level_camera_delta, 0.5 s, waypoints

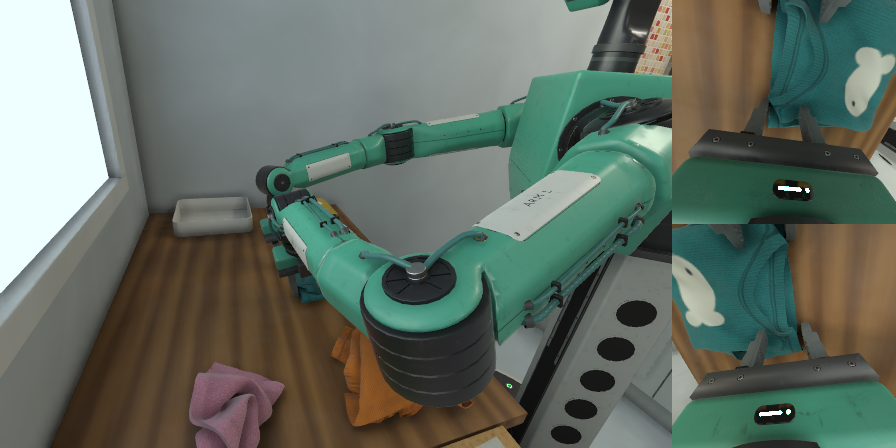R -74 427 704, 24 97 -7, -91 21 -35, 51. L -29 428 594, 14 97 21, 93 -20 30, 45. Base. Camera 1227, 3 41 91, 100 -8 0

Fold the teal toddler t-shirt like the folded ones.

R501504500500500499488 L500503501501501499493 B500500500
